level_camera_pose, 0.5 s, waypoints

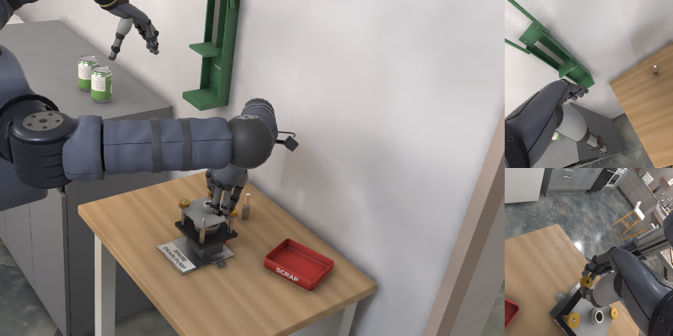R 42 784 1167, 0 100 1, -54 1 -84, 17, tips 13 31 124, 24 62 125, 6 62 125, -10 43 56, -22 42 51. L -223 556 1469, 0 100 0, -76 0 -65, 96, tips 15 12 123, 21 -106 124, 4 -106 125, -13 -107 122, -28 -104 102. Camera 958, 6 50 86, 99 -12 0
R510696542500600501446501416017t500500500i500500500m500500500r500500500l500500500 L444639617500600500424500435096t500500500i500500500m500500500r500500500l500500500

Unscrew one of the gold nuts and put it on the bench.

R523702537502600502400502492001t503518494i498490497m500490496r499501499l501499501
